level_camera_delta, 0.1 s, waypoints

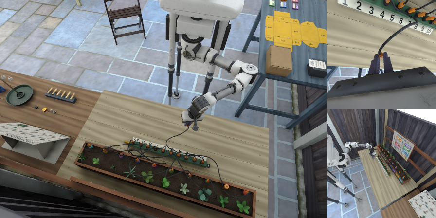R 115 975 472, -19 98 3, -96 -18 -20, 12. Base. Camera 1151, -2 86 51, 100 2 0

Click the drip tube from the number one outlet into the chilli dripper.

R580480440471511494488 B501500500
